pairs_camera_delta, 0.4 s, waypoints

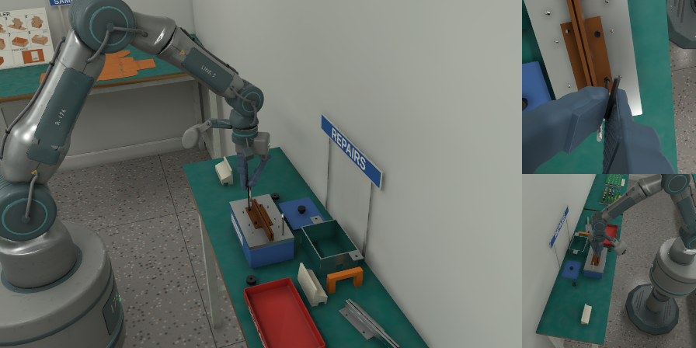R -36 26 1332, 2 85 52, -98 -8 16, 3. Base. Camera 898, -3 -85 -53

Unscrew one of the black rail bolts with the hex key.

position x=-1 y=-1 z=+2 rotation rx=+1.7 ry=+46.6 rz=+29.3 grip=-3
